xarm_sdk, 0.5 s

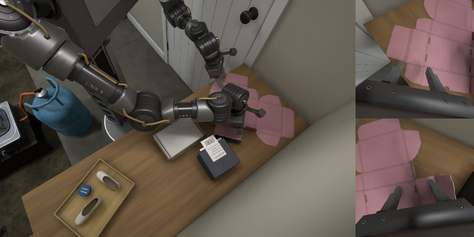R 662 -39 44, 40 7 -91, 17 -99 0, 70. L 517 147 46, 50 5 -87, 16 -99 4, 60. Base. Camera 529 -434 767, -15 39 -91, 91 41 2
right.set_servo_cartesian([661.5, -38.9, 44.5, 180.0, -23.8, 9.6])
right.set_gripper_position(541)
left.set_servo_cartesian([516.6, 147.5, 46.0, 177.5, -30.0, 10.7])
left.set_gripper_position(462)
base.move(0.0, 0.0, 0.0)

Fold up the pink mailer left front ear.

right.set_servo_cartesian([659.8, -38.6, 45.5, 180.0, -23.8, 9.6])
left.set_servo_cartesian([516.8, 147.5, 45.8, 177.5, -29.9, 10.7])
